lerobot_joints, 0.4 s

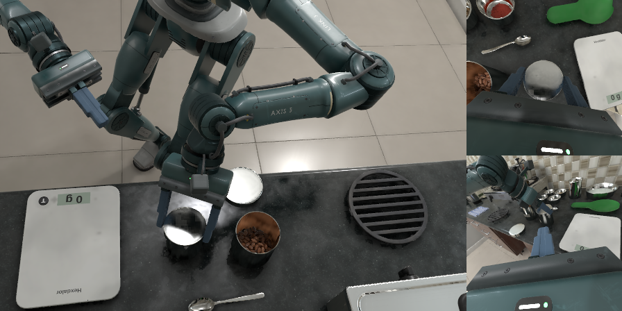R joints 76 16 -86 100 -115 17 12, 431 201 155, 16 95 -26, 99 -17 0, 0. L joints 31 80 -30 118 55 -75 -125, 469 430 85, 53 20 -82, 34 -94 -1, 74. Torso joints 341. Camera 693 607 787, -48 -24 -84, -60 79 11
{"right_j1.pos": 75.8, "right_j2.pos": 15.5, "right_j3.pos": -86.4, "right_j4.pos": 99.9, "right_j5.pos": -114.6, "right_j6.pos": 17.5, "right_j7.pos": 11.7, "right_grip.pos": 0, "left_j1.pos": 31.2, "left_j2.pos": 80.4, "left_j3.pos": -30.1, "left_j4.pos": 118.1, "left_j5.pos": 55.3, "left_j6.pos": -74.9, "left_j7.pos": -125.2, "left_grip.pos": 67, "t1.pos": 340.7}

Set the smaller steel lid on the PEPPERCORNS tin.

{"right_j1.pos": 75.8, "right_j2.pos": 15.5, "right_j3.pos": -86.4, "right_j4.pos": 99.8, "right_j5.pos": -114.5, "right_j6.pos": 17.4, "right_j7.pos": 11.7, "right_grip.pos": 0, "left_j1.pos": 33.3, "left_j2.pos": 77.3, "left_j3.pos": -30.3, "left_j4.pos": 114.9, "left_j5.pos": 58.2, "left_j6.pos": -79.2, "left_j7.pos": -128.7, "left_grip.pos": 54, "t1.pos": 340.7}
